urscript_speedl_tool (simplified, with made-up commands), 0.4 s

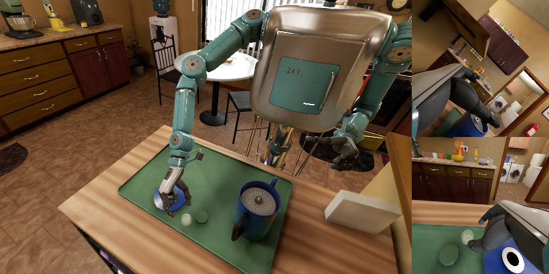R -68 593 349, 38 82 -43, -76 0 -65, 31, tips 15 15 125, 15 78 125, 6 43 75. L 345 370 406, -98 -9 -15, -16 12 98, 96, tips 15 12 123, 21 -106 124, 4 -106 125. Camera 656, 2 63 77, 100 -3 0

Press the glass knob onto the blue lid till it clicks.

right: speedl(in_tool([0.001, -0.001, 0.070, 0.00, 0.00, 0.00]), a=5)
right: rq_move(173)
right: set_thumb([0.000, 0.000, 0.000])
right: set_index([0.000, 0.000, 0.000])
right: set_middle([0.000, 0.000, 0.000])
left: speedl(in_tool([0.000, 0.000, 0.000, 0.00, 0.00, 0.00]), a=5)
left: rq_move(0)
left: set_thumb([0.000, 0.000, 0.000])
left: set_index([0.000, 0.000, 0.000])
left: set_middle([0.000, 0.000, 0.000])
